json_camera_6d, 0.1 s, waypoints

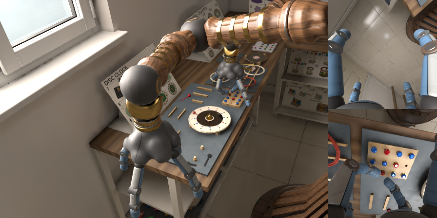R 335 -84 1450, 11 80 59, -90 33 -27, 18, tips 0 -19 163, 146 0 158, 0 19 163, -146 0 157. L -14 178 739, 11 80 59, 48 -56 67, 195, tips 0 110 179, 110 0 179, 0 -110 179, -110 0 179. Camera 867, -11 -80 -59
{"right": {"position": [0.335, -0.084, 1.450], "rotation": [0.411, 0.505, -0.759, -0.905, 0.327, -0.273], "gripper": 0.018, "thumb": [0.000, -0.019, 0.163], "index": [0.146, 0.000, 0.158], "middle": [0.000, 0.019, 0.163], "ring": [-0.146, 0.000, 0.157]}, "left": {"position": [-0.014, 0.178, 0.739], "rotation": [-0.871, -0.204, 0.447, 0.478, -0.563, 0.674], "gripper": 0.195, "thumb": [0.000, 0.110, 0.179], "index": [0.110, 0.000, 0.179], "middle": [0.000, -0.110, 0.179], "ring": [-0.110, 0.000, 0.179]}}

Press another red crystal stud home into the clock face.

{"right": {"position": [0.336, -0.074, 1.456], "rotation": [0.411, 0.505, -0.759, -0.905, 0.327, -0.273], "gripper": 0.018, "thumb": [0.000, -0.019, 0.163], "index": [0.146, 0.000, 0.158], "middle": [0.000, 0.019, 0.163], "ring": [-0.145, 0.000, 0.157]}, "left": {"position": [-0.014, 0.178, 0.739], "rotation": [-0.871, -0.205, 0.447, 0.478, -0.563, 0.674], "gripper": 0.195, "thumb": [0.000, 0.110, 0.179], "index": [0.110, 0.000, 0.179], "middle": [0.000, -0.110, 0.179], "ring": [-0.110, 0.000, 0.179]}}
